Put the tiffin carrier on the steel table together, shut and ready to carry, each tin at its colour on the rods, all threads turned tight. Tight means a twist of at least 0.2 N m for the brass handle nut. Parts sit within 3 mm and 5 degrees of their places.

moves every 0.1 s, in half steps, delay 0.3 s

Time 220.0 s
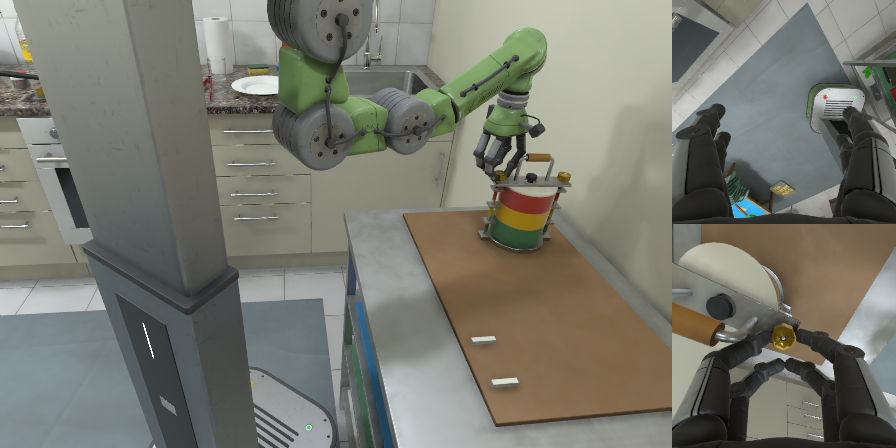C534 R593610474500600500420500441024t518480647i518520647m482508643r482493643e529568435 L387608557500600500584500446126t518574647i518426647m482426647r482574647e407572488

R496502480500384500500t500498500i500502500m500511503r500488503e493498489
R500502482500392500500t500501500m500508502r500491502e497502492
R503502486500408500500m500505501r500494502e499502494
R501502492500444500500e500500498
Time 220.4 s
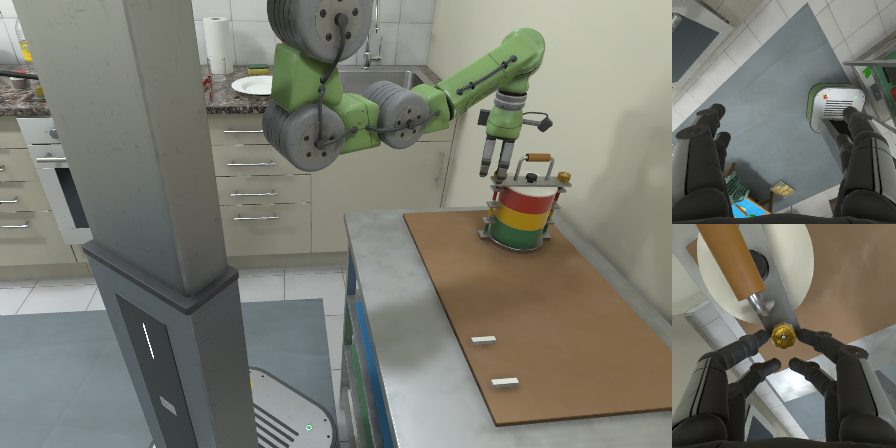C534 R591609471500600500478500402032t518475647i518524647m482515644r482486644e527565433 L387608557500600500584500446126t518574647i518426647m482426647r482574647e407572488

R500502496
Rm500501500
hold
R498502498t500503500i500497500m500498500r500503500
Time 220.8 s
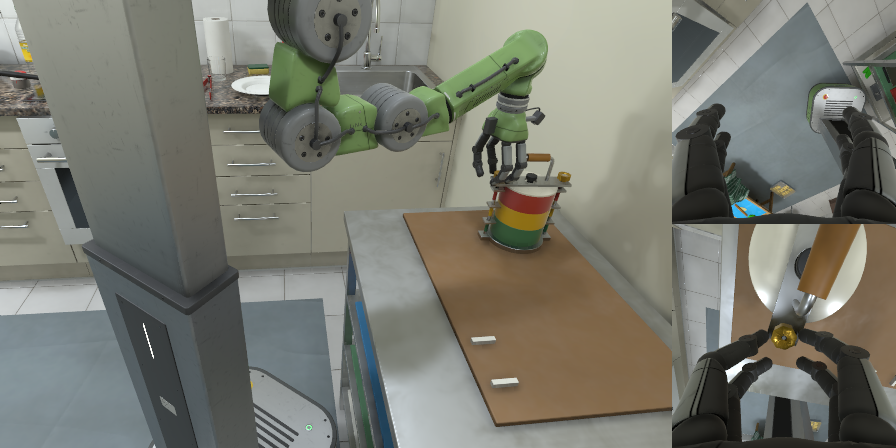C534 R591610468500600500541500409032t518476647i518524647m482523646r482477646e526566432 L387608557500600500584500446126t518574647i518426647m482426647r482574647e407572488

Rt500505500i500495500m500496500r500505500
Rt500505500i500495500r500505500
Rt500505500i500495500m500496500r500505500
R500500500500502500500t500505500i500498500m500496500r500505500
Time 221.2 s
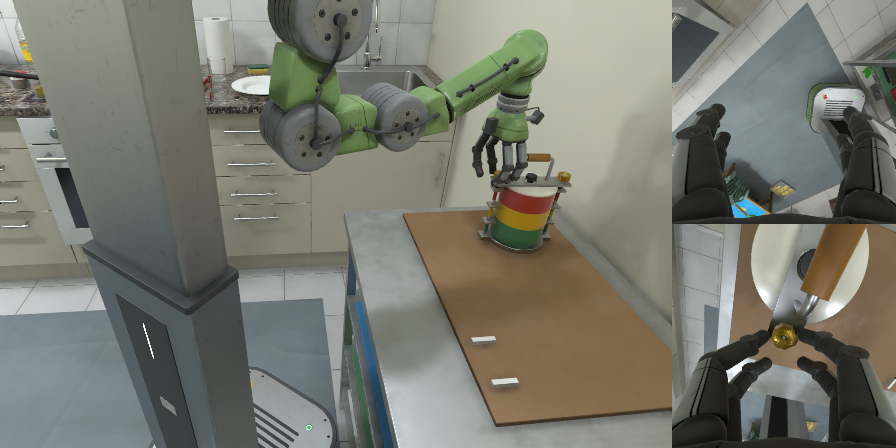C534 R591610468500600500542500409027t518479647i518522647m482522646r482479647e526566432 L387608557500600500584500446126t518574647i518426647m482426647r482574647e407572488

Rt500500499i500500499m500496501
R498502500500508500500t500503499i500496499m500499500r500502499
R498504504500538500500t500506498i500490497m500494498r500507498
R497504510500572500500t500511496i500484495m500489495r500511495
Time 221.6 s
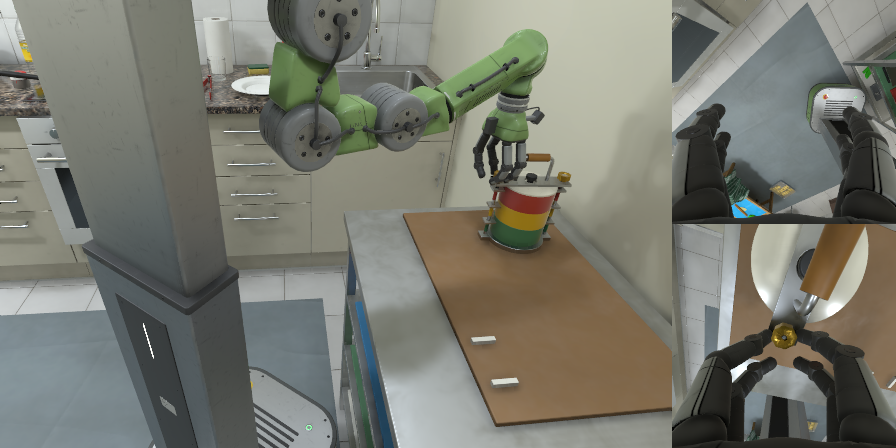C534 R591609468500600500541500409023t518481647i518521647m482517646r482484647e526566432 L387608557500600500584500446126t518574647i518426647m482426647r482574647e407572488

R499502514500598500500t500512496i500483494m500488495r500512495
R501502516500612500500t500512496r500509496
R505502514500618500500e511506511
R509502513500618500500e509498509
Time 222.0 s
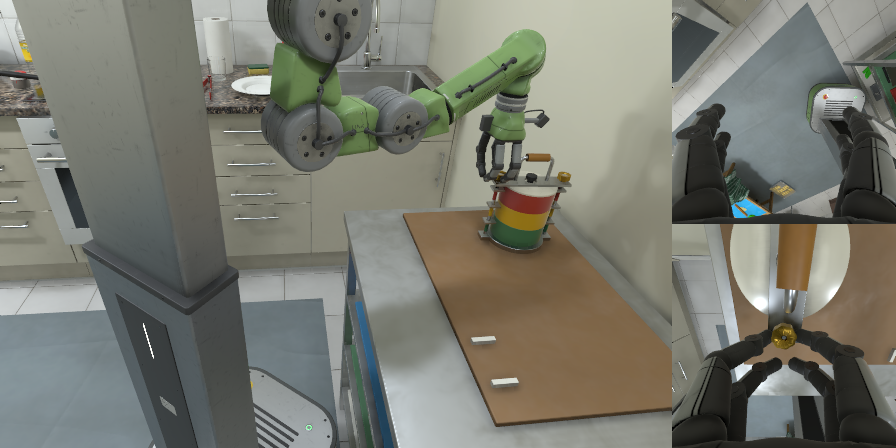C534 R591610470500600500506500400021t518482647i518519646m482510644r482492644e526568432 L387608557500600500584500446126t518574647i518426647m482426647r482574647e407572488

R509502511500608500500e509496509
R509502507500590500500e509500507
R506502503500554500500
R500502498500520500500
